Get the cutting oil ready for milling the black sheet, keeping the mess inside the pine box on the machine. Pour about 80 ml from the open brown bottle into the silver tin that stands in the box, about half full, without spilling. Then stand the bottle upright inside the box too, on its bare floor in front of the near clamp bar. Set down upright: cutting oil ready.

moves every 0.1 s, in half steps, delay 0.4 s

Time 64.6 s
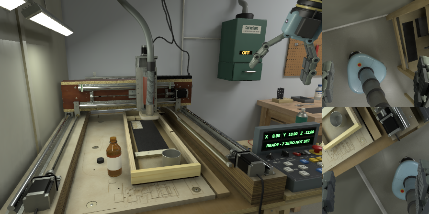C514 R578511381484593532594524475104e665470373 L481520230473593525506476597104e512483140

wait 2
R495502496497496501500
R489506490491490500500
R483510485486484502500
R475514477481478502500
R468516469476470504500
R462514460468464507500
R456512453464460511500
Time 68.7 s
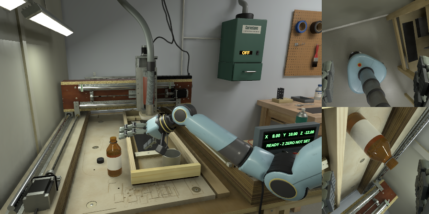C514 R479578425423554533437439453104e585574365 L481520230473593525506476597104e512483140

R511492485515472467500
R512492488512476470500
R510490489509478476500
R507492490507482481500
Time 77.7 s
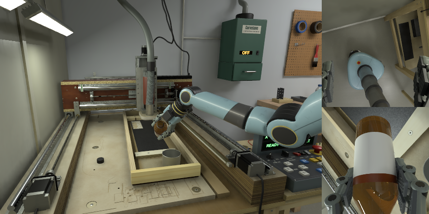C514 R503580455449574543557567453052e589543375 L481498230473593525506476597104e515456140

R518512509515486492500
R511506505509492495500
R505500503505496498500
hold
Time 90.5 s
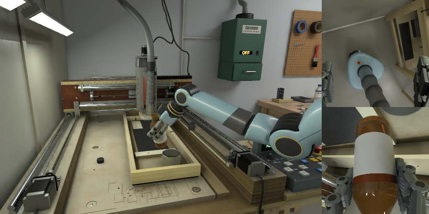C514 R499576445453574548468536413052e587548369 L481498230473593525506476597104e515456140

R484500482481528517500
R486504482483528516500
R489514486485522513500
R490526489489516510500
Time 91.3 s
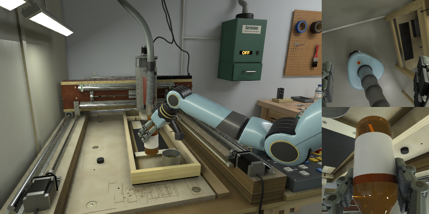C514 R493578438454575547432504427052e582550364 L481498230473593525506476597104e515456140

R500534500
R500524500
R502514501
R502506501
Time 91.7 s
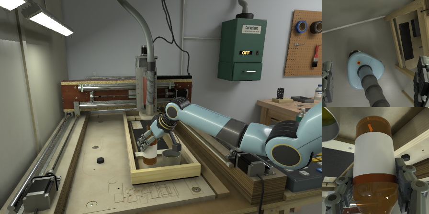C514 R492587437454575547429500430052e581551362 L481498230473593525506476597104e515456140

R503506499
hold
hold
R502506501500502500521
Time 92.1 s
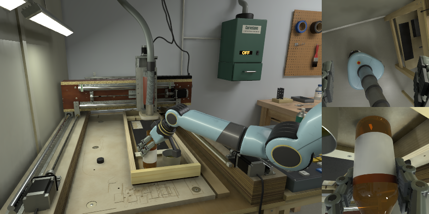C514 R492593437453575547429500430052e581551362 L481498230473593525506476597104e515456140

hold
hold
hold
R501498498
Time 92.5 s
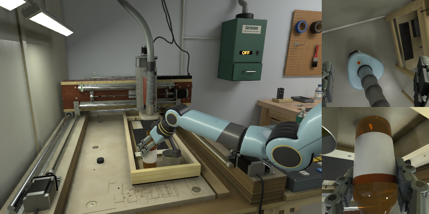C514 R492593437453575547429500430052e581551362 L481498230473593525506476597104e515456140

hold
R504498497
R508494493
R517486484498500499505
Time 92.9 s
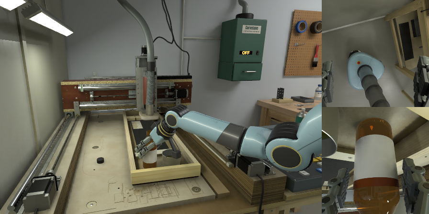C514 R492593437454575547428500430074e581552361 L481498230473593525506476597104e515455140

R526476473
R534464465499498497511
R540456457
R546444451497500496509
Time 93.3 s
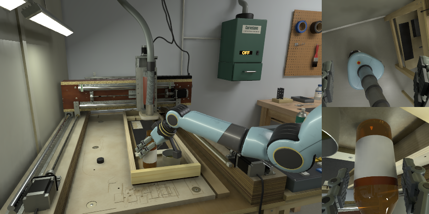C514 R493593436454575547428500430074e582552361 L481498230473593525506476597104e515456140

R549436448494500495500
R549432448493500492509
R547434452491500491500
R539446461493500492504
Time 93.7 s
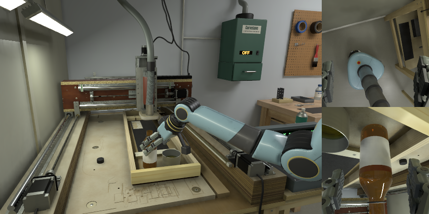C514 R500585429454576546429500430088e589556359 L481498230473593525506476597104e515456140

R526462473
R516480485497500496500
R507490494
hold
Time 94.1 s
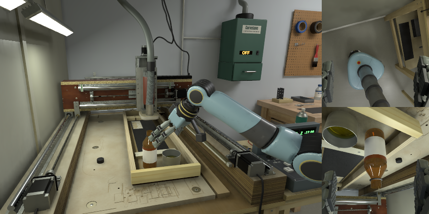C514 R510571419458580543428500430103e597558359 L481498230473593525506476597104e515456140

hold
hold
hold
hold
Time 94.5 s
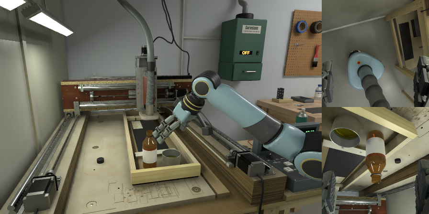C514 R513568416460581542428500430104e599557361 L481498230473593525506476597104e515456140

hold
hold
hold
hold
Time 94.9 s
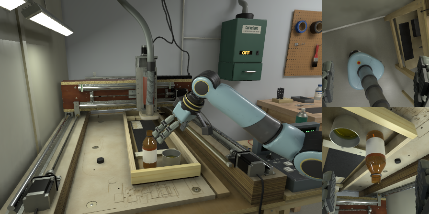C514 R513568416460582542428500430104e598557361 L481498230473593525506476597104e515456140

hold
hold
hold
hold
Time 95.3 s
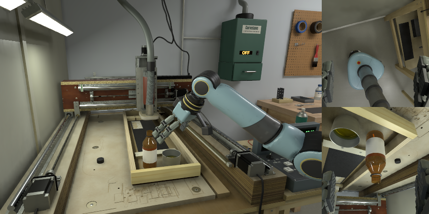C514 R513568416460582542428500430104e598557361 L481498230473593525506476597104e515456140

hold
hold
hold
hold
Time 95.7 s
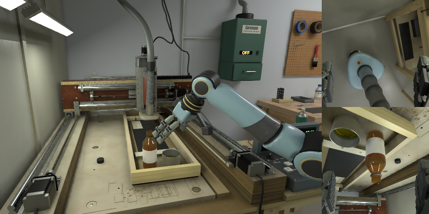C514 R512568416460582542428500430104e598557361 L481498230473593525506476597104e515456140

hold
hold
hold
hold
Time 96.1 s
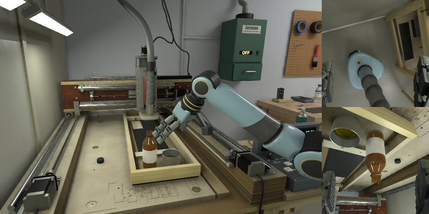C514 R513568416460582542428500430104e598557361 L481498230473593525506476597104e515456140

done
